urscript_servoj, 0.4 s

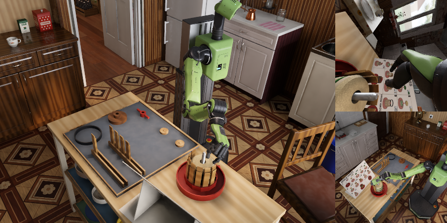R joints 52 29 81 -79 -24, 673 -482 210, 14 -62 -78, 99 0 17, 15, tips 15 26 124, 15 68 125, 6 44 74, -10 40 66. Torso joints 615. Base. Camera 1319 -1113 1093, -68 43 -59, 51 86 3
servoj([0.9023, 0.5137, 1.4055, -1.3767, -0.4253])
rq_move(215)
set_thumb([0.015, 0.026, 0.124])
set_index([0.015, 0.068, 0.125])
set_middle([0.006, 0.044, 0.074])
set_ring([-0.010, 0.040, 0.066])
set_torso([0.615])
set_base([0.000, 0.000, 0.0000])

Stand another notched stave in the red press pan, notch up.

servoj([0.9733, 0.5697, 1.2683, -1.4038, -0.1872])
rq_move(214)
set_thumb([0.015, 0.025, 0.124])
set_base([0.000, 0.000, -0.0005])
